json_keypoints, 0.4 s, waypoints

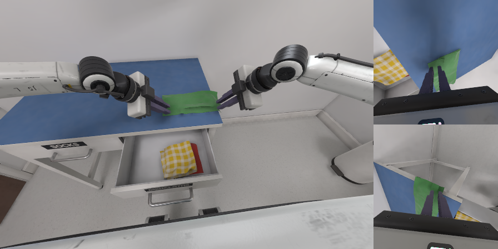R 516 -195 787, 45 30 -84, -88 -1 -47, 14. L 515 28 788, 36 -49 -80, 91 1 40, 14. Base. Head -7 52. Camera 145 -9 1147, 62 -7 -78, -12 -99 0
{"right": {"points": [462.7, -230.3, 888.4, 531.4, -194.5, 795.1, 501.0, -194.7, 779.0]}, "left": {"points": [472.3, 86.2, 883.2, 530.8, 28.0, 794.5, 499.5, 27.6, 780.7]}, "base": [0.0, 0.0, 0.000], "head": [-0.121, 0.902]}

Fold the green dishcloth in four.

{"right": {"points": [449.0, -232.5, 891.5, 517.6, -196.6, 798.2, 487.2, -196.9, 782.1]}, "left": {"points": [458.4, 86.6, 886.5, 516.9, 28.4, 797.7, 485.6, 28.1, 783.9]}, "base": [0.1, 0.0, 0.000]}
